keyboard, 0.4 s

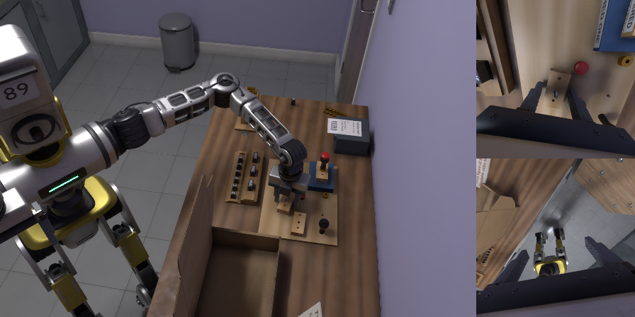R -364 608 348, 0 100 0, -75 0 -66, 110. L 144 1023 783, 0 100 0, 93 0 -37, 49. Base. Camera 1057, 0 73 68, 100 0 0

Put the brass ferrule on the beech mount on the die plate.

L> d33 r41 w8 q3 x5
